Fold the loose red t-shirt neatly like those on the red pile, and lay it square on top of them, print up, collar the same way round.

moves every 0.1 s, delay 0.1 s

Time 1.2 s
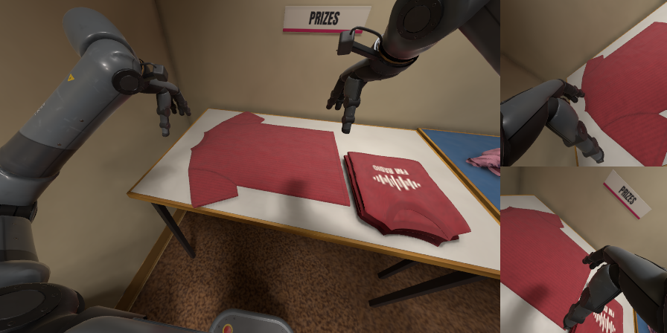C544 R555546345500600501514499599096t517487622i529606624m506607625r482607621e615541274 L448560360500600500485500401096t517513622i529394623m506393625r482393621e388565288 E508544

hold
E490501
E465503
E434505
E410507
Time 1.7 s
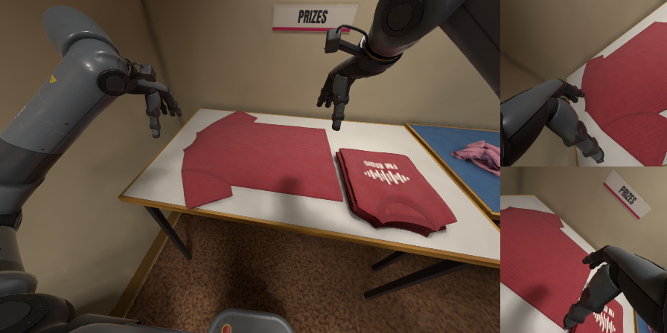C544 R546546349500600501506499600096t517487622i529606624m506607625r482607621e611541283 L438560356500600500493500400096t517513622i529394623m506393625r482393621e384564279 E504544

E406507
E424506
hold
hold
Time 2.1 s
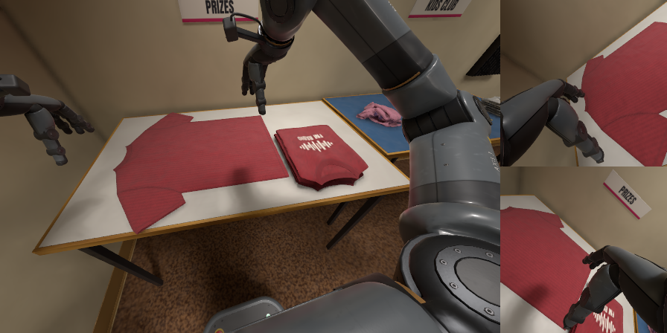C546 R497546358500600500468499595096t517487622i529606624m506607625r482607621e583540321 L395559323500600500531500405096t517513622i529394623m506393625r482393621e374564232 E481546

hold
hold
hold
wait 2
B503500500
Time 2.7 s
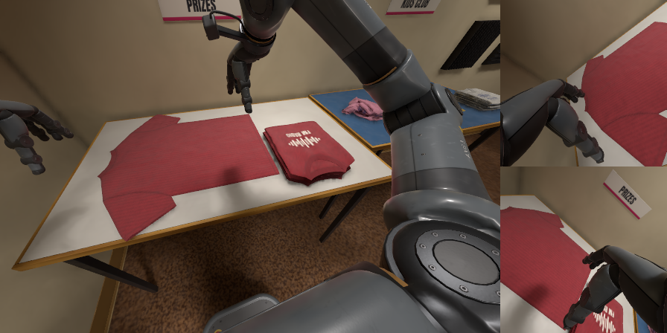C546 R494546358500600500466499594096t517487622i529606624m506607625r482607621e581540323 L393559321500600500533500406096t517513622i529394623m506393625r482393621e374564229 E480546

B514500500
B529500500
B541500500
B543500500
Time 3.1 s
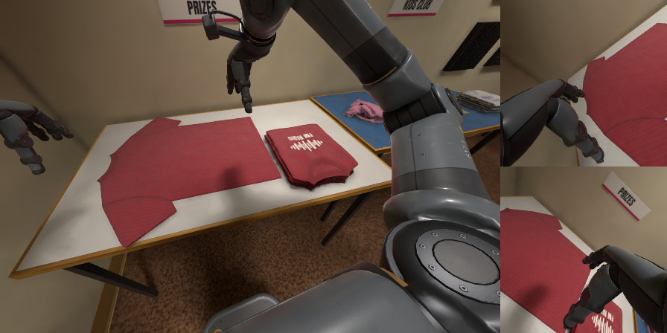C546 R494545358499600501466499594096t517487622i529606624m506607625r482607621e580540324 L393559321500600500533500406096t517513622i529394623m506393625r482393621e374564230 E480546

B534500500
B518500500
hold
hold
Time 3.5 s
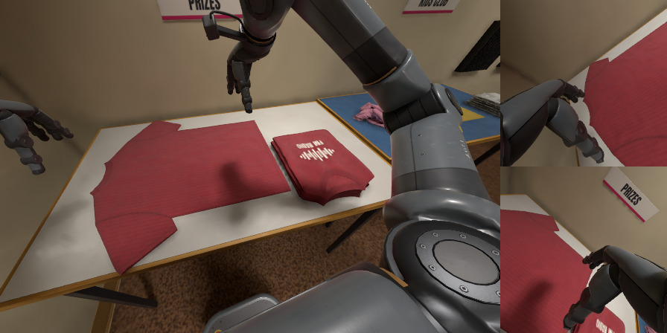C546 R495546357500600500466500594096t517487622i529606623m506607625r482607621e582540320 L393560320500600499533499406096t517513622i529394623m506393625r482393621e375564226 E480546

hold
hold
hold
hold
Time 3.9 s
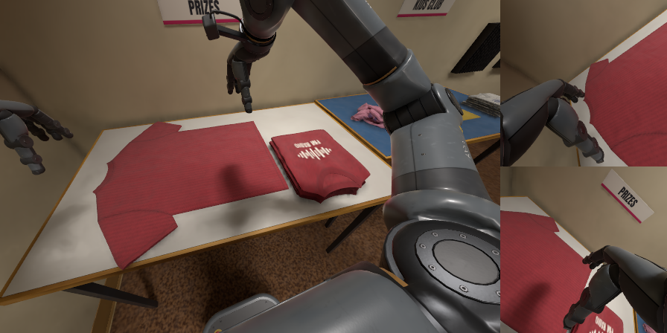C546 R494545358500600501466499594096t517487622i529606623m506607625r482607621e581540324 L393559321500600500533500406096t517513622i529394623m506393625r482393621e374564229 E480546

hold
hold
hold
hold
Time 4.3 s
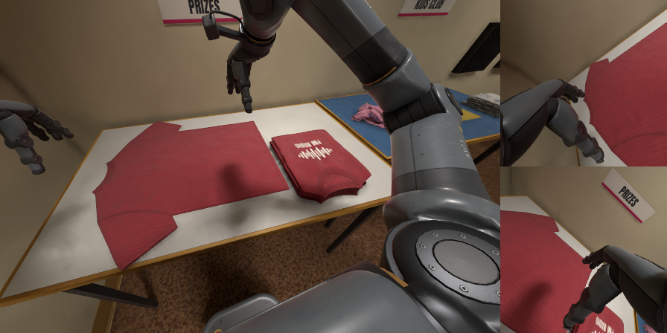C546 R494545358499600501466499594096t517487622i529606623m506607625r482607621e580540324 L393559321500600500533500406096t517513622i529394623m506393625r482393621e374564229 E480546

R499498502 L499498502
R500491500e500491500 L500491500e500491500
R501483498e500483500 L501482499e500483500
R501476499e500478500 L501476498e500478500
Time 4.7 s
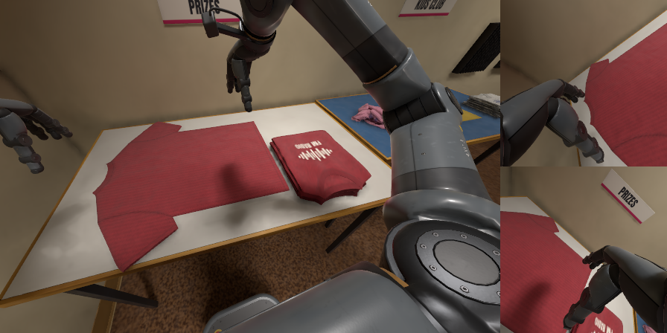C546 R494545358500600500466499594096t517487622i529606623m506607625r482607621e581540323 L393559321500600500533500406096t517513622i529394623m506393625r482393621e374563229 E480546

R500474500e498477500 L500475499e500477502
R500479500e499480500 L500479501e500480501
R500481500e500481500 L500481501e500481501
R500482500e500481500 L500482500e500481499
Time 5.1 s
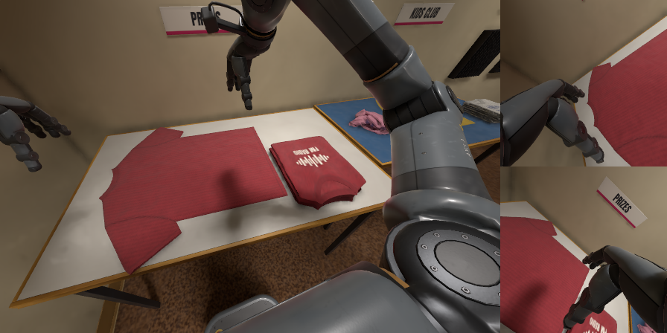C546 R494544358500600500466499594096t517487622i529606623m506607625r482607621e580539323 L393557321500600500533500406096t517513622i529394623m506393625r482393621e374563230 E480546

R500482500e500481500 L500481499e500481499
R500481499e500481500 L500480499e500481500
R500481500e500481500 L500481500e500481500
R500483500e501482500 L500484500e500482499
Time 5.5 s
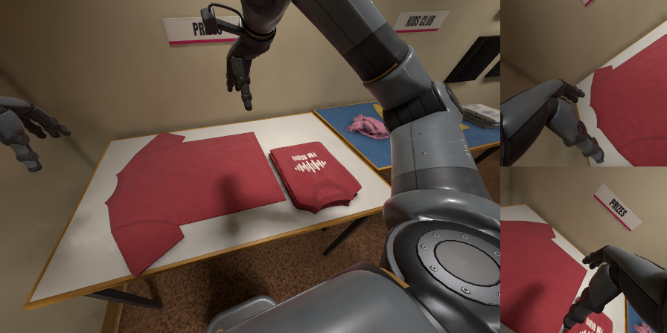C546 R494544358500600500466499594096t517487622i529606623m506607625r482607621e580539324 L393557321500600500533500406096t517513622i529394623m506393625r482393621e374563230 E480546

R500490500e502486499 L500490500e500487497
hold
hold
hold
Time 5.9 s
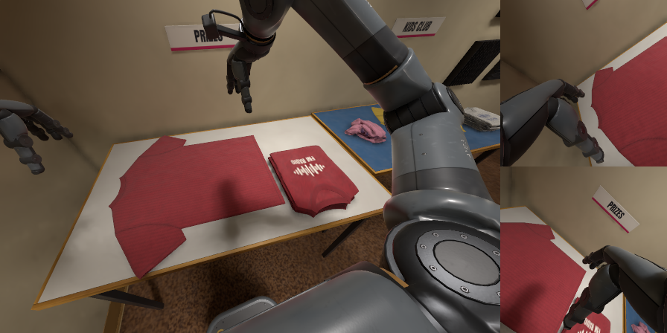C546 R494545358500600500466499594096t517487622i529606623m506607625r482607621e581540323 L393559321500600500533500406096t517513622i529394623m506393625r482393621e374563229 E480546

hold
hold
E507503
E528513
R500499500 E555525
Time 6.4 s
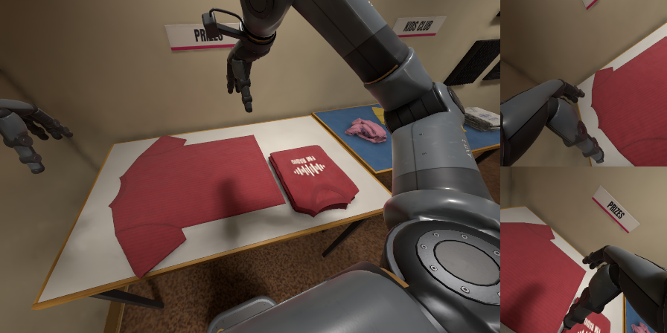C546 R496545358500600500467499594096t517487622i529606623m506607625r482607621e582540322 L394558323500600500532500405096t517513622i529394623m506393625r482393621e374563231 E481546

E573533
E570531
E547521
hold
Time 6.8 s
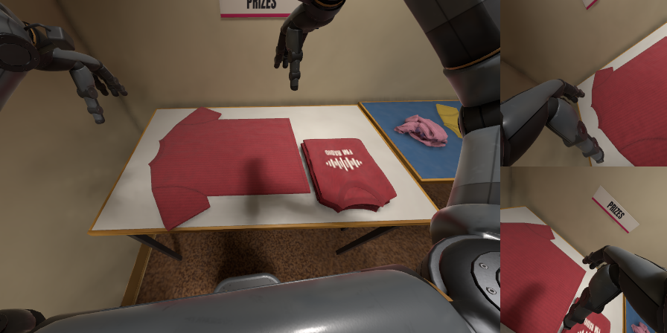C554 R531542356500600501494499600096t517487622i529606623m506607625r482607621e604537298 L424556350500600500504500400096t517513622i529394623m506393625r482393621e379561267 E497554

hold
hold
hold
hold
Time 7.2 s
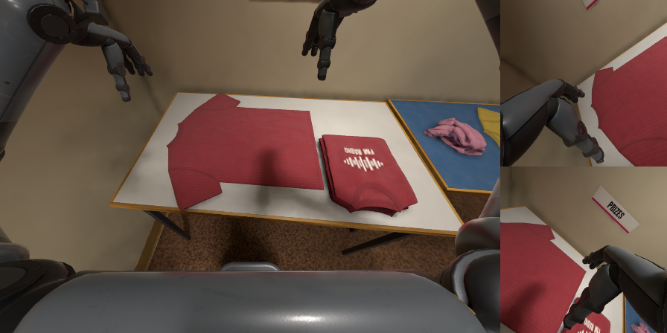C555 R538542355500600501500499600096t517487622i529606623m506607625r482607621e607537293 L430556354500600500499500400096t517513622i529394623m506393625r482393621e381560274 E500555

hold
R502505499t500503501i500497501m500497500r500497500 L501504498t500497501i500503501m500503500r500503500
R503511498t500508502i499492501m500491500r501491500 L502509496t500492502i499508501m500509500r501509500
R505518496t500511501i499489501m500488500r501488500 L503515493t500489501i499511501m500512500r501512500
R508525494500501500500t500511501i499488500m500488500r501489500 L503521490t500489501i499512500m500512500r501512500
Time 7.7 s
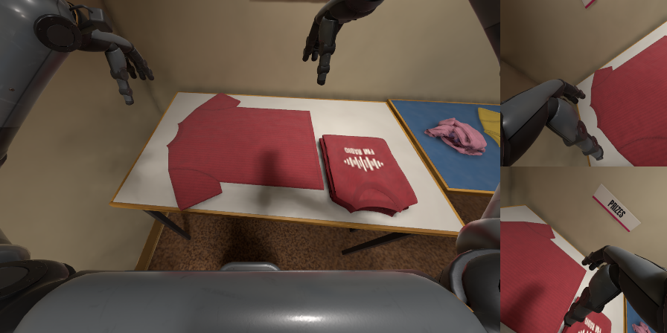C555 R539547354500600501500499600087t517495624i528597625m506599625r483598621e609539290 L431560353500600500499500400087t517505624i528403625m506401625r483402621e380562272 E500555

R510532493t500511500i499489500m500488500r501488500 L504527487500501500500t500489500i499511500m500512500r501512500
R511537492500501500500t500511500i499488500m500488500r501488500 L505532485t500489500i499512500m500512500r501512500
R511541491500501500500t500511500i499490500m500489500r501489500 L506535484500501500500t500489500i499510500m500511500r501511500
R512544491500501500500t500504500i500496500m500495500r500495500 L506537483t500496500i500504500m500505500r500505500
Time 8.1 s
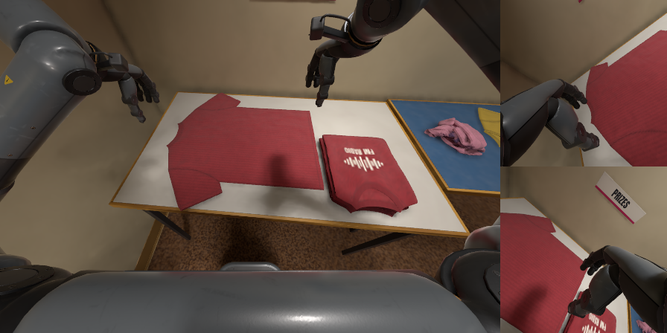C555 R543563351500600501501499600059t517508624i527583625m506584625r484583621e616544282 L433573346500600500497500400058t517492624i527417625m506416625r484417621e379570263 E500555

R513545491500501500500t500503500i500497500m500496500r500497500 L506538483t500497500i500503500m500504500r500503500
R512542491499502500500t500503500 L506537484500501500500t500497500m500502500
R509532493 L505528487
R506523496i500498500m500499500 L503520491500501501500i500502500m500501500e508521489
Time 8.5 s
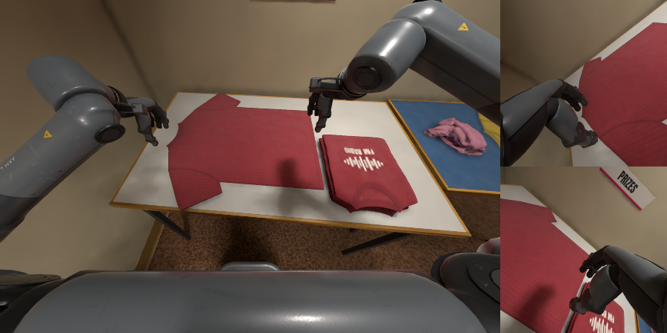C555 R548580347500600500503500600052t517512624i527580625m506580625r484581621e621546273 L435588339500600500496500400051t517488624i527420625m506420625r484419621e378577253 E500555

R505519497t500507499i500495499m500498499e504505491 L502517493t500494499i500505499m500502499e530554499
R505517497t500501500i500500499m500500499 L502517494499500500500t500499500i500500499m500500499e549572503
R506519497500501500500i500502500m500501500 L503519492i500498500m500499500e560569502
R508524495 L505524489498501500500e570562494
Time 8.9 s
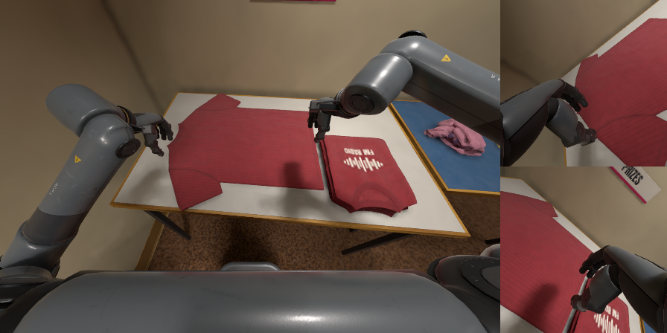C555 R550588346500600500503500600047t517515624i526578624m506579624r484581621e623548270 L436595337500600501495501400047t517485624i526422624m506421624r484419621e390596252 E500555

R509531493500501500500 L506529486e575552485
R510535493 L506533484e571538476
R511540492500501500500 L507536482499501501500e564526467
R512543491 L507538482e552514461
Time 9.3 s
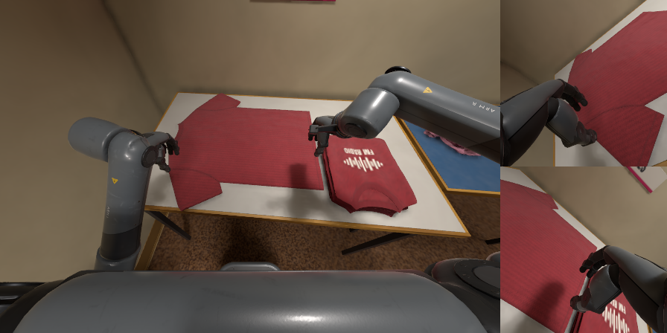C555 R555604343500600500505500600050t517514624i527580625m506580624r484581621e625550264 L439609330501600500494500400050t517486624i527420625m506420624r484419621e427621241 E500555

R512544491500501500500 L506539482499501501500e534504456
R512543491500502500500 L506538483e511497454
R511541491 L505535484500501500500e488491456
R510538492500501500500 L505532486500501500500e481489461
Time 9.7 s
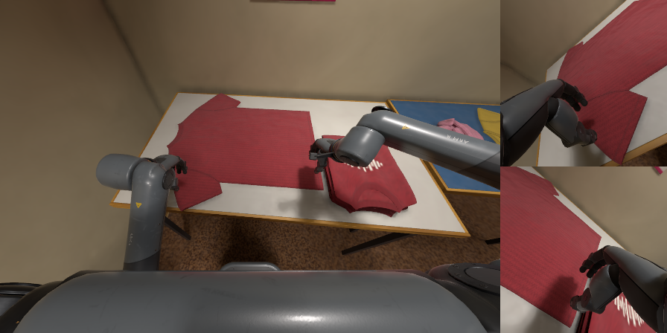C555 R560622339500600500507500600050t517514624i527580625m506580624r484581621e626552260 L441623324500600500493500400050t517486624i527420625m506420624r484419621e435622227 E500555

R509532494 L505528487500501500500e491490469
R507526495500501500500 L504523490e500493477
R506518497 L503516493
R503510498 L501509496
